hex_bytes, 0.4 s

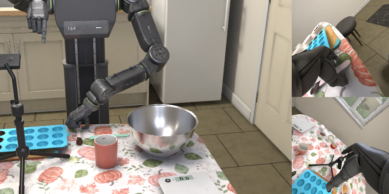R -332 348 1310, 0 100 0, 19 0 -98, 61, tips 13 -11 103, 13 89 104, 5 37 63, -8 34 56, -18 32 50. L -263 772 1452, -2 100 0, 98 2 20, 16, tips 14 -20 91, 14 -59 92, 5 -37 62, -8 -34 56, -18 -33 50. Camera 772, 1 39 92, 100 -1 0

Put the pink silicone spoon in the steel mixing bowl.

8008008008008008003F48008008008008008008008008008008008008008008008067FD7F8800800800CC9800800800800800800800800800800800800800800800
